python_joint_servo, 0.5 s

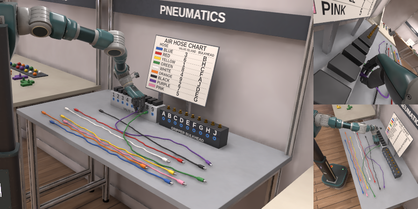R joints 40 71 -78 61 63 -83 144, 301 -647 53, -7 -6 -100, -81 -58 9, 9, tips 15 30 125, 24 55 126, 6 53 125, -10 43 56, -22 42 51. Torso joints 895. Base. Camera -1469 -252 714, 91 -25 -32, -25 -97 6
arm.servo_j([0.705, 1.235, -1.365, 1.060, 1.103, -1.449, 2.515])
arm.gripper.move(0.009)
arm.move_thumb(0.015, 0.030, 0.125)
arm.move_index(0.024, 0.055, 0.126)
arm.move_middle(0.006, 0.053, 0.125)
arm.move_ring(-0.010, 0.043, 0.056)
arm.move_little(-0.022, 0.042, 0.051)
torso.move(0.895)
base.move(0.000, 0.000, 0.000)

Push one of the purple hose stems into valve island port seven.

arm.servo_j([0.712, 1.221, -1.360, 1.025, 1.100, -1.448, 2.507])
arm.gripper.move(0.000)
arm.move_thumb(0.014, 0.047, 0.120)
arm.move_index(0.023, 0.050, 0.123)
arm.move_middle(0.006, 0.044, 0.120)
arm.move_ring(-0.011, 0.043, 0.056)
